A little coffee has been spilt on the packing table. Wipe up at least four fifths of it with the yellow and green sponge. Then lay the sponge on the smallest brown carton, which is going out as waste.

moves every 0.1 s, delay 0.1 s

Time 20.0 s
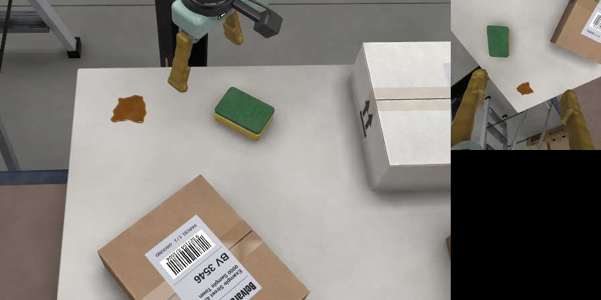C561 R502658373500600500433500426100e513589422

hold
R502504502
R505511504500498500500
R509521508500497500500
R513530512500496500500
R516537514500495500500
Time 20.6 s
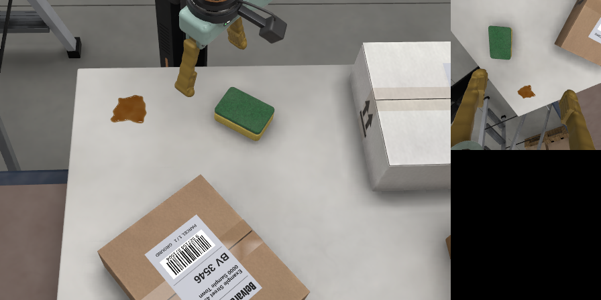C561 R506668377500600500436500423100e514589423

R517541516500494500500
R518543517500494500500
R518543517500494499500
R518541516500494499500
R517539515500494500500
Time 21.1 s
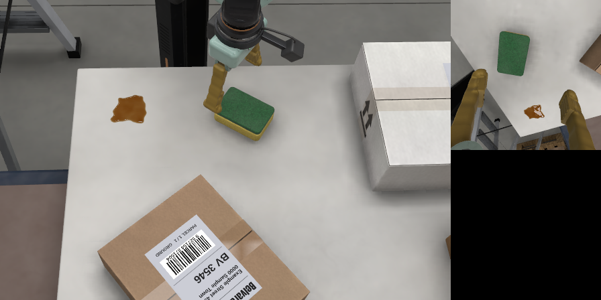C561 R515689384500600500444500417100e517591418

R514532512500495500500
R510523509
R505513505499499499500
R502505502
hold
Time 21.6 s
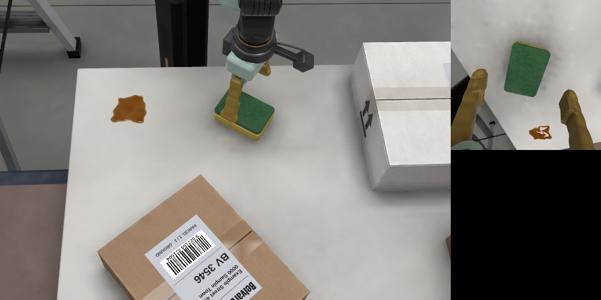C561 R519699389500600500449500414100e519595412

hold
hold
R500501499
R500507500
R500515500500499500500
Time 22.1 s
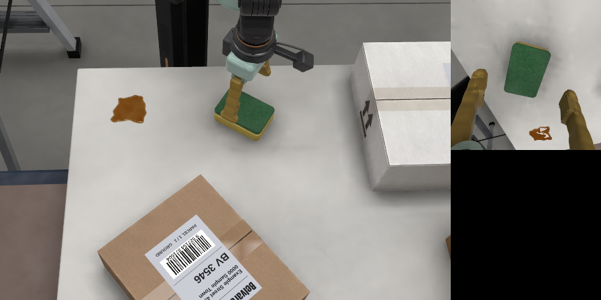C561 R519701388500600499449500414100e519596411

R500525500
R500530499500499500460
R500527500500500500460
R500520500500500500460
R500510500
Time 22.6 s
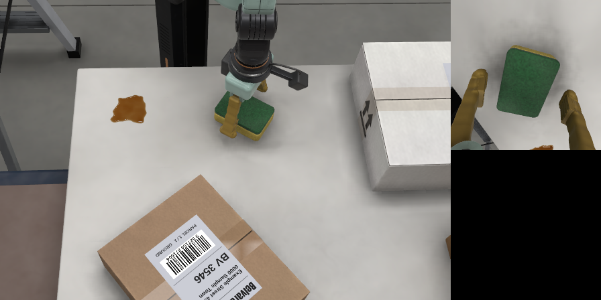C561 R519714388500600500449500414100e519606402

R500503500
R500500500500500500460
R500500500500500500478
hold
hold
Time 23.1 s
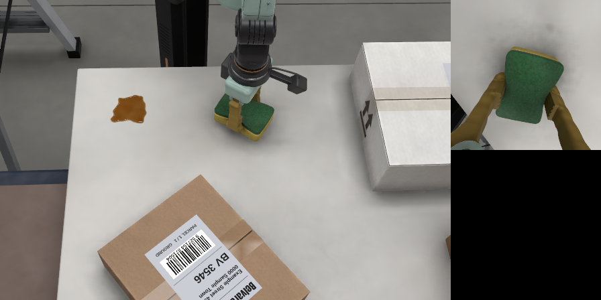C561 R519714388500600500449500414051e519606402

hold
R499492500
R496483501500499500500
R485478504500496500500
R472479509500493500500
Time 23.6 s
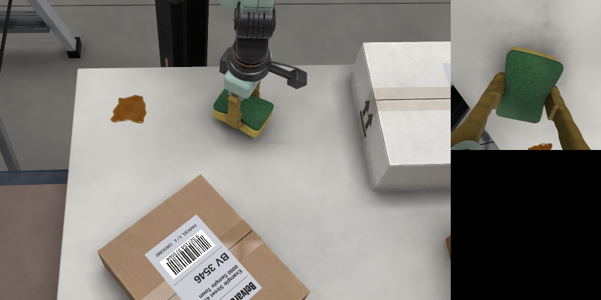C561 R517709389500600500452500412054e517601406

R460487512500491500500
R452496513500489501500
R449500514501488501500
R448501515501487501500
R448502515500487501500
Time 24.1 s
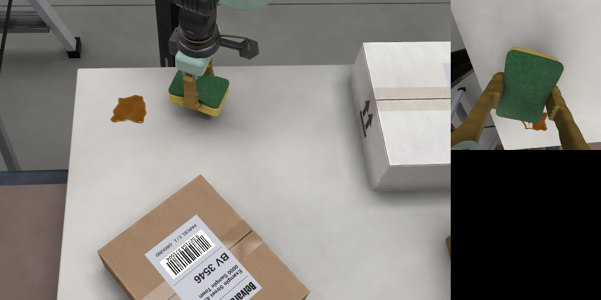C561 R491705397501600499472500404055e501599412

R448502515500487502500
R450501515501488502500
R454502514501489502500
R467507510501492501500
R481511505501495501500
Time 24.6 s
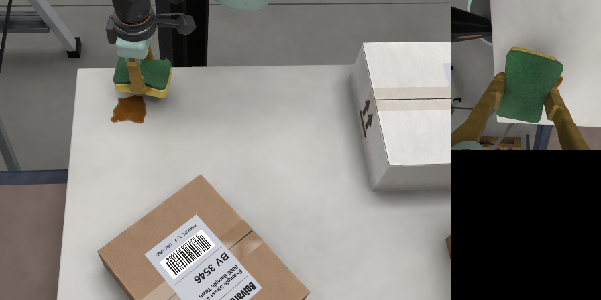C561 R470707403501600500489500401050e487602419

R492508502
R497503501
hold
R500500500
hold
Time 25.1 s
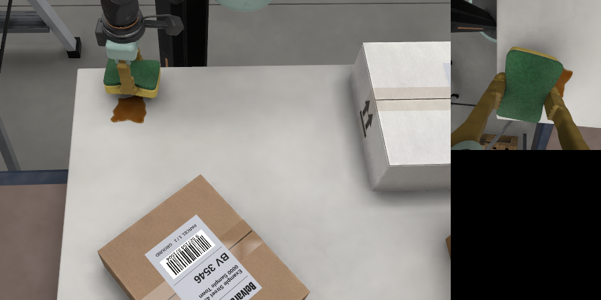C561 R468709404500600500491500400050e485604418

R500504500
R500511500
R500515497
R499514491
R499510484
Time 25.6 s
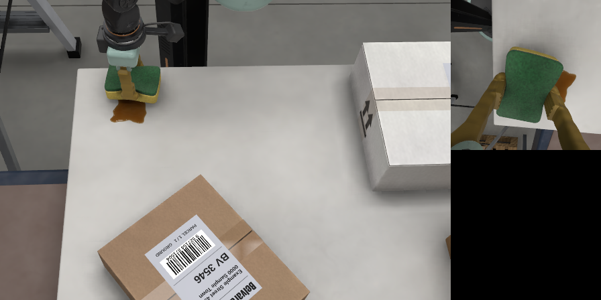C561 R468714402500600500491500400050e484609416

R498505477
R498502473
R498501471
R498501470
R498501470499500500500
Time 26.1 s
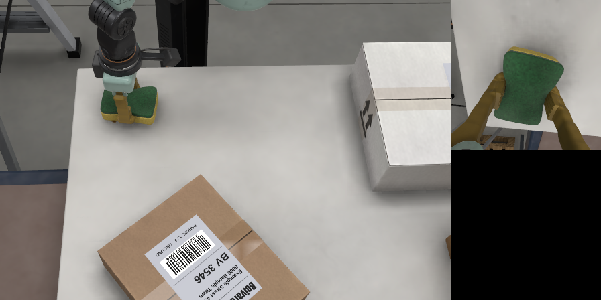C561 R467715388500600501491501400050e486614410

R498499471
R498495473
R501487475499501500500
R508476479498504499500
R512473482498505499500
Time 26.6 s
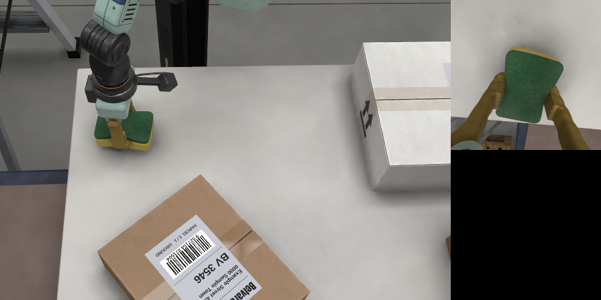C561 R467710376500600500489500401050e489615406

R513480484498505499500
R510490488499504499500
R504497494
hold
R500500500
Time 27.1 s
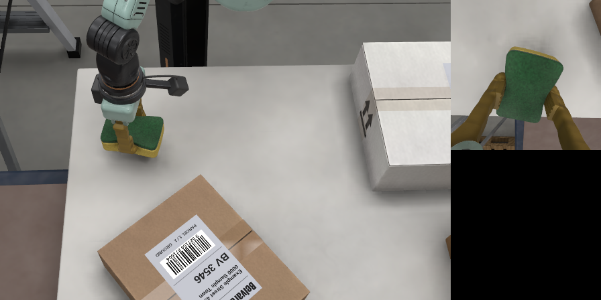C561 R471704371501600498483499401050e492613405

hold
R500498500
R500491499
R501482498499501500500
R507471492499504499500
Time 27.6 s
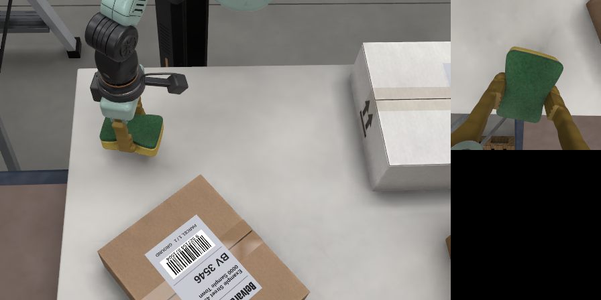C561 R471700371501600498483498402050e493611406

R513465483498508499500
R521472473497512499500
R527483466495515498500
R529493462495517497500
R529498461495518497500
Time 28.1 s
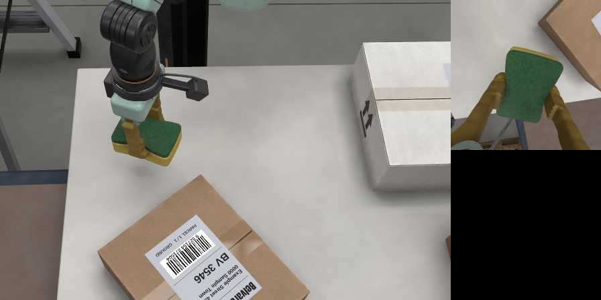C561 R482688356502600491461493408050e499609404

R529500461494518498500
R530500461494518499500
R529500461494518499500
R528502463494517499500
R523510469494514500500
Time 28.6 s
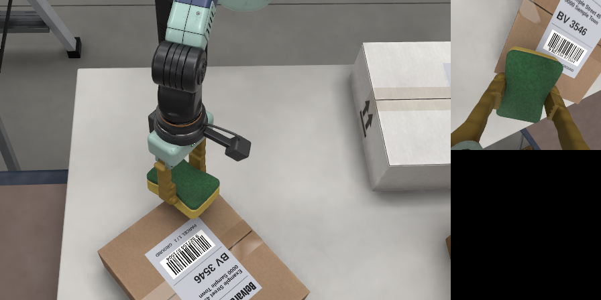C561 R497688336499598482434486426050e507619396

R517518477495511500500
R509521487
R503519494
R500512498
R500505500
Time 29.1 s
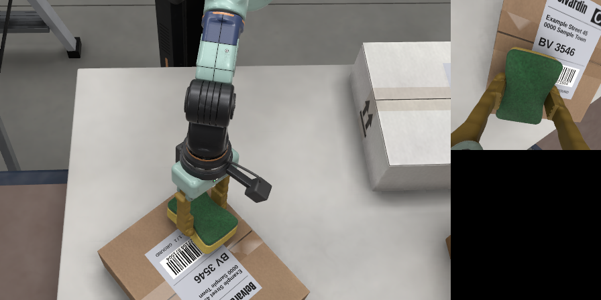C561 R501697330497597478427483434050e510629392

hold
R500502500500501500500
hold
R500501500500500500500
R500501500500500500523
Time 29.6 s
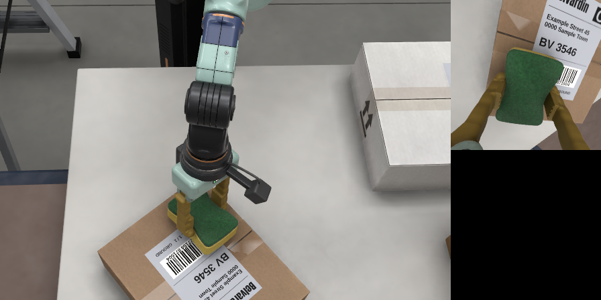C561 R501697330497597478427483434050e510629392

hold
hold
hold
hold
hold
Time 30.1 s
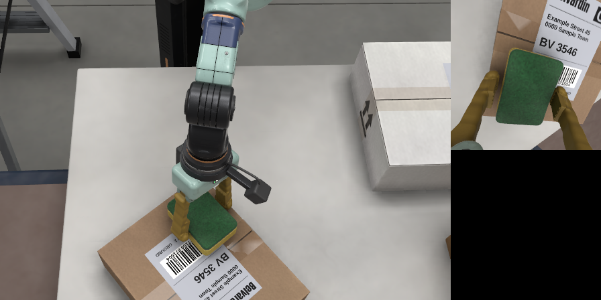C561 R501697330497597478427483434073e510629392

R500495501500499500511
R500486503
R500475508500500500516
R501463514
R503457521
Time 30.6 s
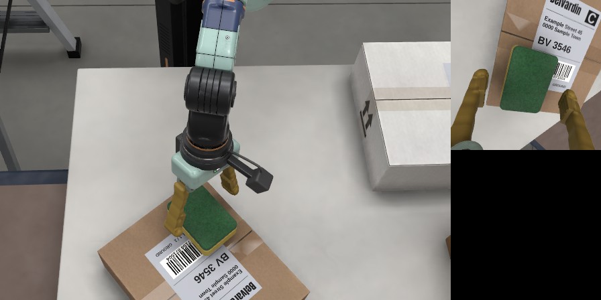C561 R501687333497597477427483434100e511618395

R504458528
R504465528
R503475523
R502485514
hold
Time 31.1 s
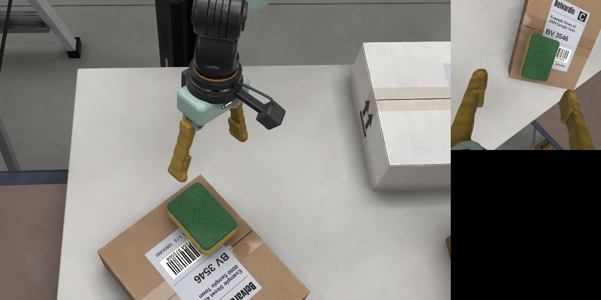C561 R503671345497597477427482434100e512601407

hold
hold
hold
hold
hold
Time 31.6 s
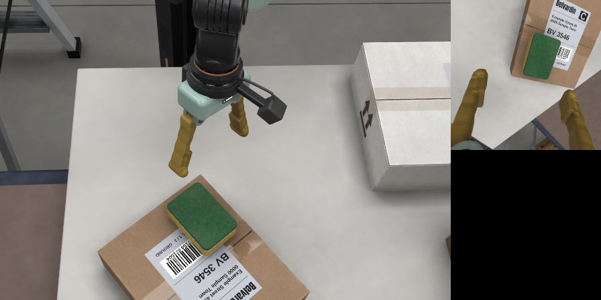C561 R503671345497597478427483434100e512601407

hold
hold
hold
hold
hold
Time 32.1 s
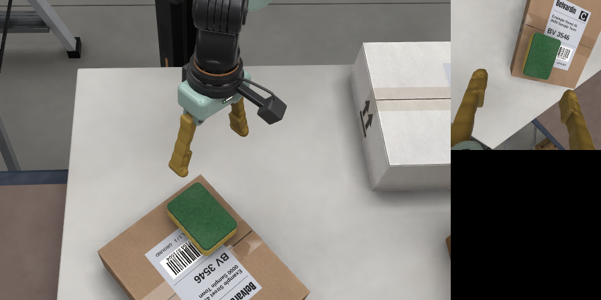C561 R503671345497597478427483434100e512601407

hold
hold
hold
hold
hold
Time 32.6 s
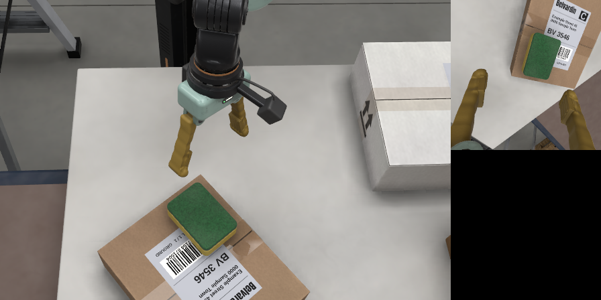C561 R503671345497597478427483434100e512601407

done
